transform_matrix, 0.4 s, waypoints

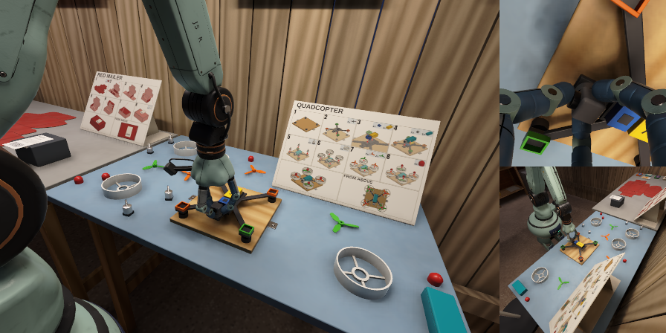R 312 -59 59, 6 -2 -100, 100 -2 6, 20, tips 0 -16 144, 16 8 145, -18 9 145. Base. Camera -82 -297 406, 83 33 -45, 40 -92 7
matrix: 0.023 0.998 0.058 0.312 1.000 -0.022 -0.022 -0.059 -0.021 0.058 -0.998 0.059; gripper: 0.020; thumb: 0.000 -0.016 0.144; index: 0.016 0.008 0.145; middle: -0.018 0.009 0.145
base: 0.000 0.000 0.000

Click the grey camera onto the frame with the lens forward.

matrix: 0.023 0.998 0.052 0.313 1.000 -0.022 -0.022 -0.059 -0.021 0.053 -0.998 0.063; gripper: 0.005; thumb: 0.000 -0.003 0.137; index: -0.005 -0.003 0.132; middle: 0.003 -0.002 0.133
